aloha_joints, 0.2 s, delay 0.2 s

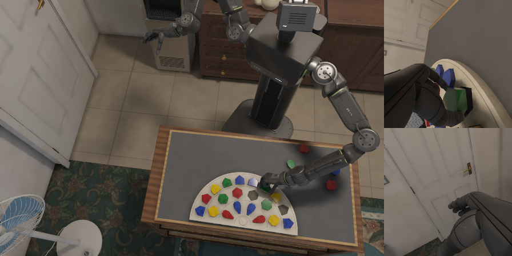R joints 30 139 -21 140 -117 63 -8, 396 -458 468, 84 -10 -53, -15 -99 -6, 81, tips 13 -10 103, 18 89 104, 3 90 105, -11 90 102, -24 88 86. L joints 67 68 -99 99 114 -22 -92, 502 269 60, 48 3 -88, -6 100 0, 26, tips 13 -11 105, 12 -63 105, 6 -37 53, -8 -35 47, -18 -35 43. Torso joints 768. Base. Camera 962 266 1570, -30 -28 -91, -60 80 -5
[1.169, 1.184, -1.734, 1.720, 1.989, -0.382, -1.613, 0.33, 0.013, -0.011, 0.105, 0.012, -0.063, 0.105, 0.006, -0.037, 0.053, -0.008, -0.035, 0.047, -0.018, -0.035, 0.043, 0.519, 2.427, -0.371, 2.437, -2.050, 1.101, -0.145, 1.00, 0.013, -0.010, 0.103, 0.018, 0.089, 0.104, 0.003, 0.090, 0.105, -0.011, 0.090, 0.102, -0.024, 0.088, 0.086, 0.768, 0.000, 0.000, 0.000]

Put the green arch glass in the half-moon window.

[1.149, 1.178, -1.717, 1.708, 2.015, -0.390, -1.654, 0.14, 0.013, -0.022, 0.103, 0.014, -0.053, 0.103, 0.006, -0.037, 0.053, -0.009, -0.036, 0.047, -0.018, -0.035, 0.043, 0.519, 2.427, -0.371, 2.437, -2.051, 1.102, -0.145, 1.00, 0.013, -0.010, 0.103, 0.018, 0.089, 0.104, 0.003, 0.090, 0.105, -0.011, 0.090, 0.102, -0.024, 0.088, 0.086, 0.768, 0.000, 0.000, 0.000]
